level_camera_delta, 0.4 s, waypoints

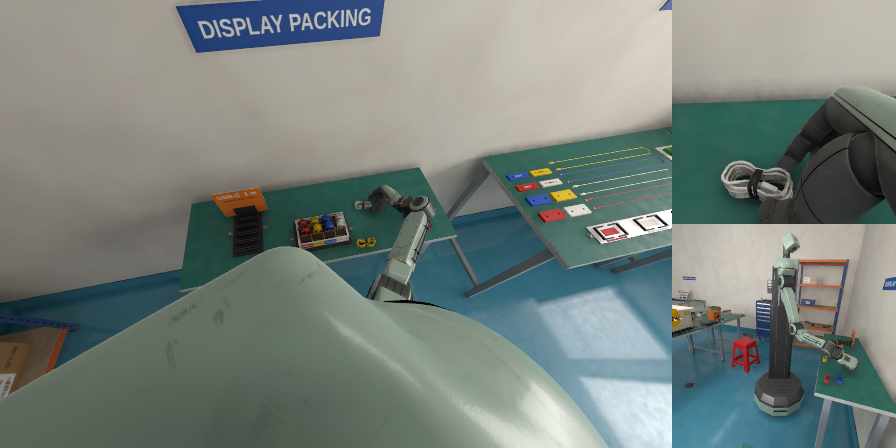R 148 792 581, -61 79 7, 7 -3 100, 16, tips 20 32 149, 20 82 150, 8 52 89, -14 48 80. Base. Head 56 59. Camera 1597, 0 85 52, 100 0 0

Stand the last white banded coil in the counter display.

R499479499508494493484t500509498i501492498m500500493r500500494 B500500500 E500500
